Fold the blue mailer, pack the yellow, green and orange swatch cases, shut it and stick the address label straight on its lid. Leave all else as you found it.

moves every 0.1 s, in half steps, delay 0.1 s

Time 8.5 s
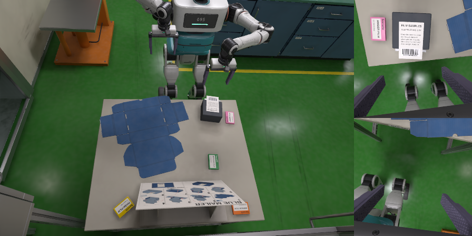C559 R500718488500600500400500491128e437640527 L578726441500600500400500491128e637671487

hold
R500494500 L500494500
R500480500e500482500 L500480500e500482500
R500466500e500464500 L500466500e500464500
R500462500e499458498 L500462500e500458500
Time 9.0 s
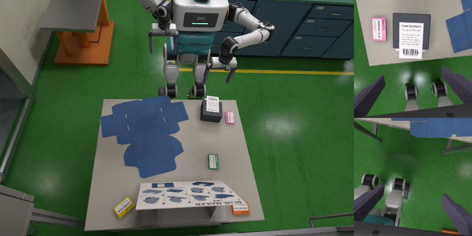C559 R500714488500600500400500491128e437636527 L578722441500600500400500491128e637667487

R500470500e499464498 L500468500e500466500
R500482500e500480500 L500482500e500482500
hold
hold
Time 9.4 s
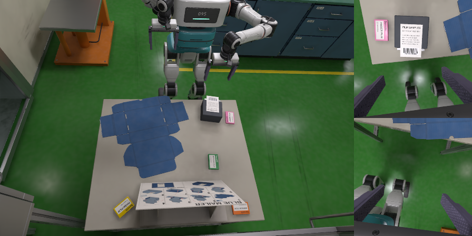C559 R500709488500600500400500491128e437631527 L578717441500600500400500491128e637662487

hold
hold
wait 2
R501500502500502497500
R507502505503508495500
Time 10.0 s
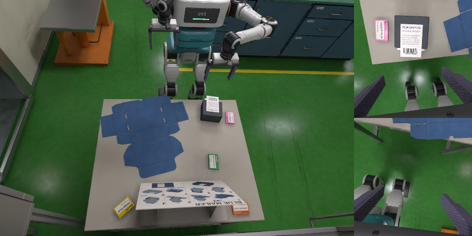C559 R500709488500600500400500491128e437631527 L579717441500600500400500491128e637662487

R511502507505512491500
R515502509507516487500e488510507
R519500511510520480500e484512512
R524498512513526477500e480518513
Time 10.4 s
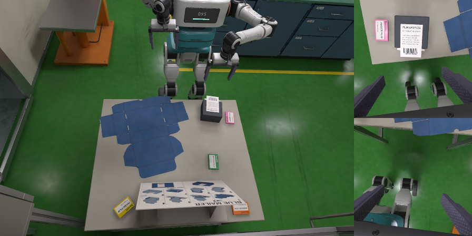C559 R504710490512599505401512504128e434634528 L579717441500600500400500491128e637662487

R530496512515530473500e480522513
R536492510518534471500e477526516
R540486509521536466500e475532514
R546480507526540462500e471538515
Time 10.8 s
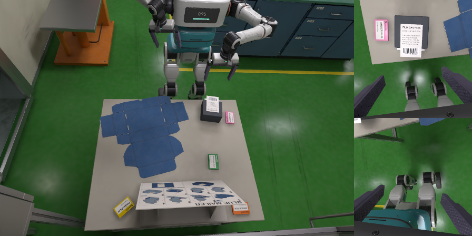C559 R510708492533594511408529528128e430637531 L579717441500600500400500491128e637662487

R548472503529544459500e471542515
R549464495535546457500e471544515
R550454489540548454500e471552515
R548446480545550450500e471560515
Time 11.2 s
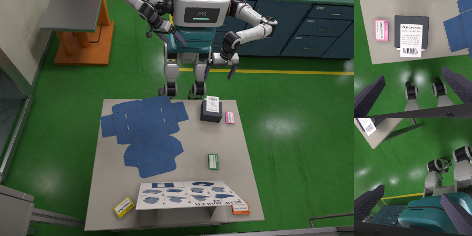C559 R522700491569571514442543569128e423650535 L579717441500600500400500491128e637662487

R542438472552550447500e474564513
R535430460558548444500e476568508
R525426447565548444500e481578502
R515426432573546438500e484582500
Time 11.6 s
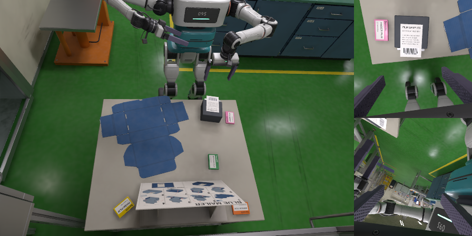C559 R530687484593535507484524596128e418660537 L578717441500600500400500491128e637662487

R503426414578544434500e488584497
R490434393578544434500 L500500500
R480452381567544440500
R469474377551546455500e503560488
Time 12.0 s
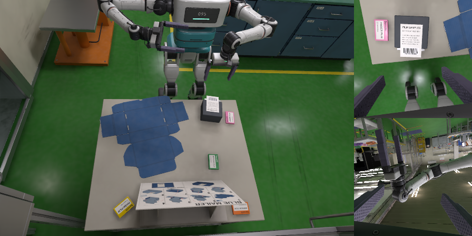C559 R529672463597489480515465593128e416678536 L578717441500600500400500491128e637662487

R460492381535548473500e502536493
R454508389524550492500e502524496
R447522399517552505500e503512495
R441532412512550516500
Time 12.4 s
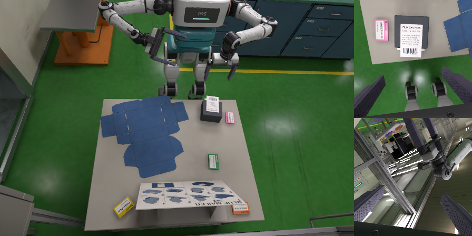C559 R519671438580482443537439570128e417688534 L579717441500600500400500491128e637662487

R436544428515546526500
R430550440519542528500e500504503
R427562453528538526500e500506500
R426578467544534517500e502510496
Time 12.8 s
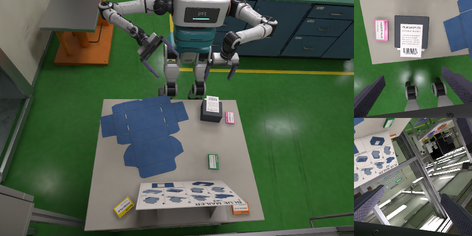C559 R505682423558505419567440544128e417688534 L579717441500600500400500491128e637662487

R428592483561534493500e502518496
R442600497581534457500e507530487
R470590503589536425500e510536480
R499566506583536412500e512534476
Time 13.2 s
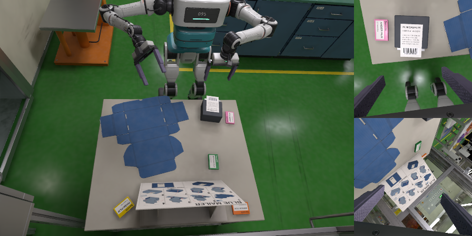C559 R491704420543544421550416481128e418694531 L579717441500600500400500491128e637662487

R521546504575536411500e513532475
R531532501571534416500e515530470
R538524500570532420500e517524466
R544518498570530425500e517524466
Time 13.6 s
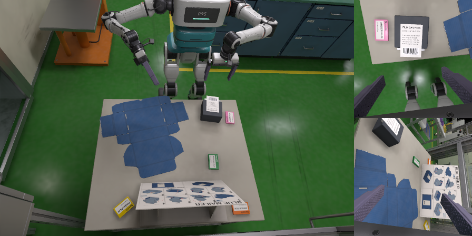C559 R497712421557551436483431430128e421701525 L578717441500600500400500491128e637662487

R550516499570528430500e520522461
R557514498572524436500e524520456
R563518496572522443500e529518449
R572522495573520453500e537518443
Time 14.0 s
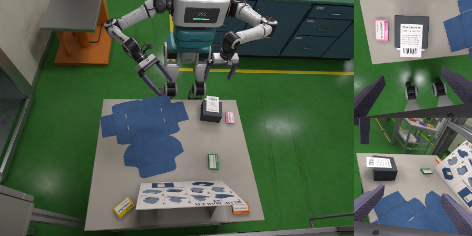C559 R510716420572550452447495416128e427705515 L578717441500600500400500491128e637662487

R583532496571516465500e545512434
R588542495565512479500e550502428
R588550495556508497500e556492423
R582552497545506508500e559484426
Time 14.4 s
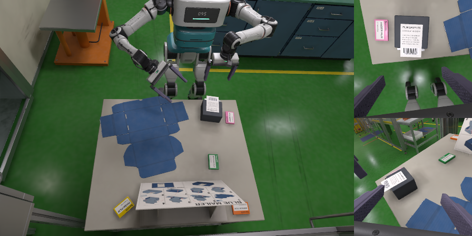C559 R527723419577555469442541429128e435707503 L579717441500600500400500491128e637662487

R573550499536506517500e558478434
R560548499528506523500e559472439
R550544496524506527500e561462442
R540538496521508530500e560460450
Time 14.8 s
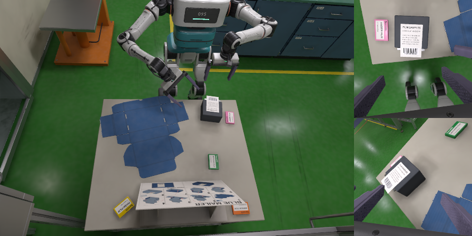C559 R543736418565574485431549446128e451700485 L579717441500600500400500491128e637662487

R530530497516510530500e558458457
R522522498515512532500e557454463
R513512500512512531500e555450467
R507504502512512531500e555446472
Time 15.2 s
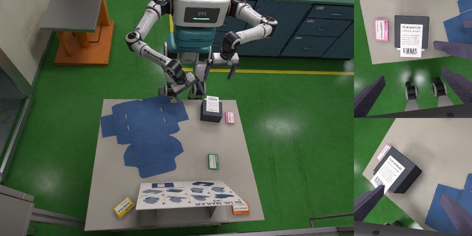C559 R549741418544589490417537458128e464690476 L579717441500600500400500491128e637662487

R501498504511514530500
R499490508509514528500e550452483 Le500498500
R497486512510512525500e549450487 Le500498500
R495480514508512524500e542454492
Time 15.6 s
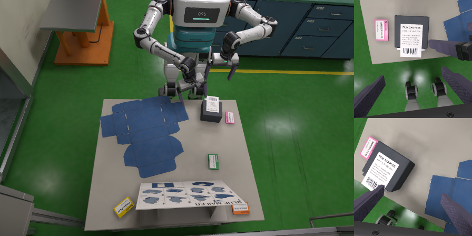C559 R549740419525597493408522469128e473682472 L579717441500600500400500491128e637662487

R494480515507512522500e539462495
R497478515508512519500e540466496
R495478514506510518500e531472501
R494480512505508513500e526476500
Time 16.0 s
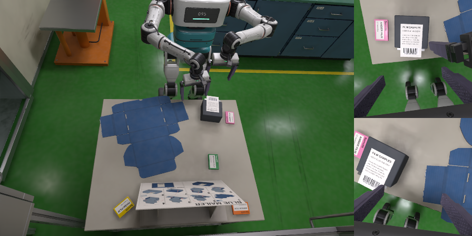C559 R547734423507600498402506480128e484671471 L579717441500600500400500491128e637662487

R496484511503508510500e518478501
R498488507502506509500e517482502
R498492504502502506500
R500494503
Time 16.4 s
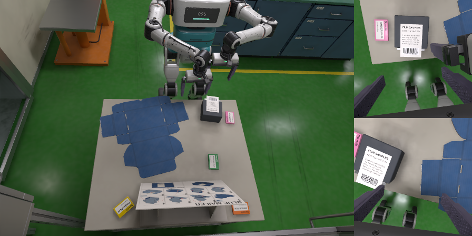C559 R547731424500600500401500484128e488667471 L579717441500600500400500491128e637662487

R500498503
R500500500500502500500
hold
hold
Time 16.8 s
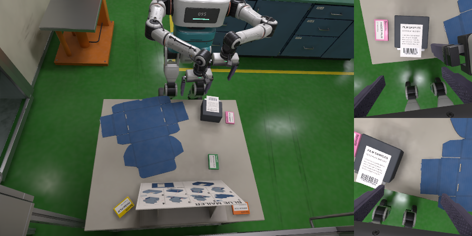C559 R547731424500600500401500485128e488667471 L579717441500600500400500491128e637662487

R501550502500498500460 L493526533494498499468
R501590502500498500460 L487552568492496499460
R498566501500500500460 L486560580489496499460
R500520500500500500460 L484558581489496499460
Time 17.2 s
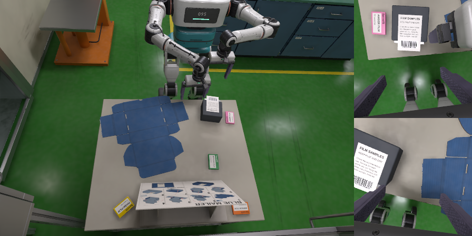C559 R547743425500600501401500484111e487672470 L577725451501600495401500489111e641664488

R500500500500500500460 L484558581490496500460
R500500500 L486558580492496499460
L486558580492496499460
L487554574492496499460
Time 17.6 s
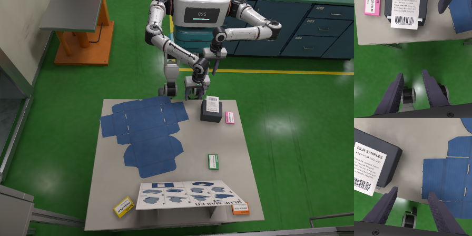C559 R547744425500600500401500484060e487674470 L573739471502599485401500485021e646669489

L490532546494498499479
L497510515
hold
hold
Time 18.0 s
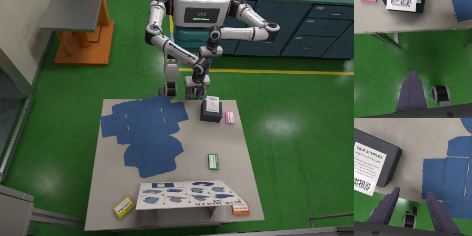C559 R547744425500600500401500484060e487674470 L572744477503598482401500484000e645670489

hold
hold
B499500498
B498500492
B496500483
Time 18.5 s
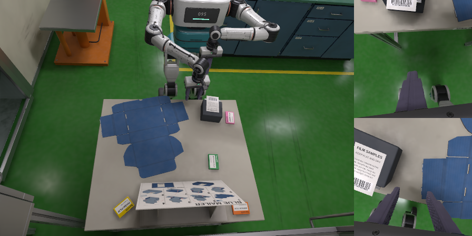C559 R546744425500600500401500485060e486674471 L572744477503598483401500485000e644670488

B494500473
R498500501 L497500500 B491500464
B489501456
R498500501 B487501449
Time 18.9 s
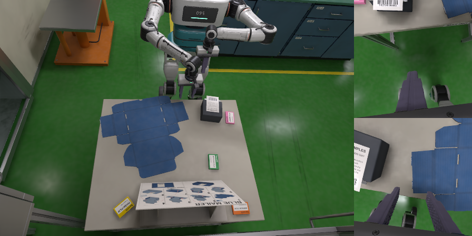C559 R535744428500600500400500492060e480674479 L565744478501598483400500492000e638670484

R498500501 B486501443
B484501437
L498500501 B483501431
B482501427
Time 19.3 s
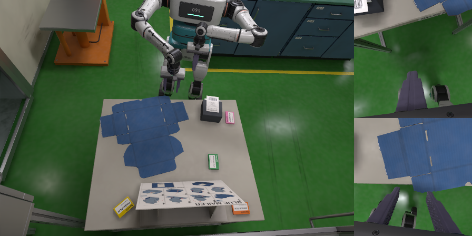C559 R511744440500600500400500510060e465674499 L549744483498598483401500510000e623670477

R498500501 B482501424
B481501422
B481501421
R500498500 L500500500 B480502421
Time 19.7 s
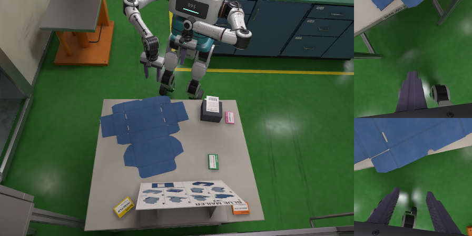C559 R483744461500600500406500533060e452674530 L530744495494598484406500533000e600670471

B481502422
B481501425
B482501428
B484501432
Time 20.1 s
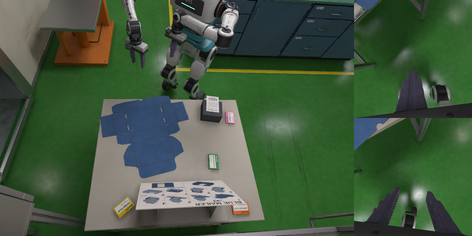C559 R460744489500600500416500555060e446674563 L514744511491598485416500555000e576670471

R502500499 B485501438
B486501444
B488501451
B490500458
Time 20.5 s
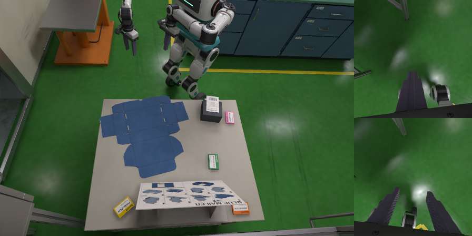C559 R446744518500600500430500571060e449674596 L503744528488598488430500572000e553670476

L500500497 B492500466
B494500475
R502500499 B496500484
R502500496 L502500499 B498500493
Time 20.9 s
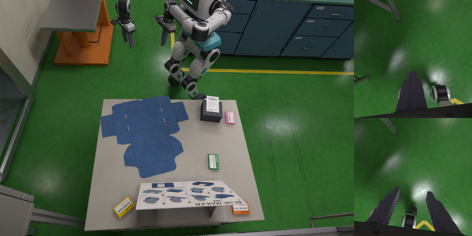C559 R442744531500600500437500577060e451674606 L500744535487598489437500578000e547670478

B502500498
B509500500
B517500499
B524500498
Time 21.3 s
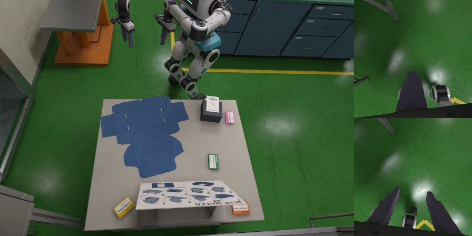C559 R440743532500600500438500578060e449674605 L497743535486598489438500578000e542670477

B531500497
B538500496
B544500496
B550500496
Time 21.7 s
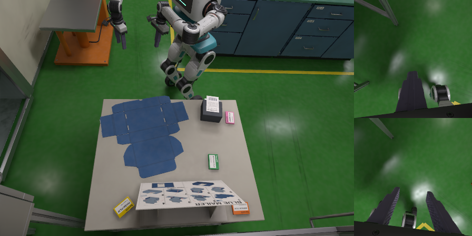C559 R429743526500600500438500579060e440674600 L487743529486598489439500579000e532670470

B554500496
B559499495
B562499494
B565500494
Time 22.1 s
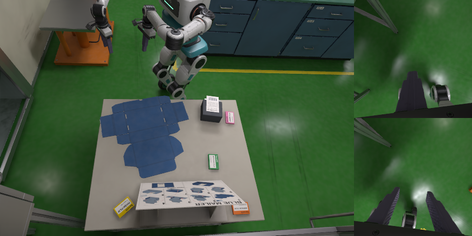C559 R405744512500600500440500580060e414674584 L463743514486598489440500580000e504670454

B568500494
B569500494
B569499494
B569499494
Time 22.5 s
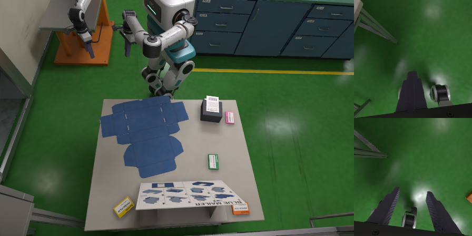C559 R381744500500600500441500581060e395674573 L439744501486598490441500581000e483670441

B569500495
B567500495
B564500494
B560500494
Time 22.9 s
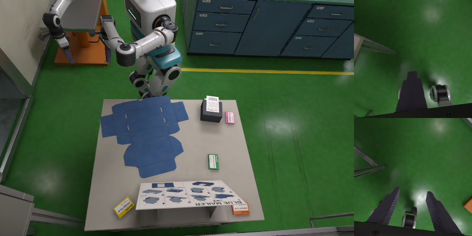C559 R354744486500600500442500582060e369674559 L412744486486598490443500582000e455670426

B556500495
B552499496
B547499496
B541500497
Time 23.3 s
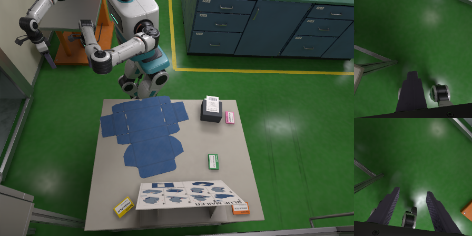C559 R331744475500600500444500583060e347674548 L389744474486598490444500583000e431670413

B534500497
B527500498
B520500498
B513500499
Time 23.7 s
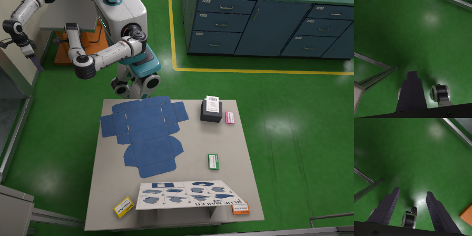C559 R316744467500600500445500583060e332674540 L374744466486599490445500583000e414670404

B506500500
B501500503
B499500509
B498500518
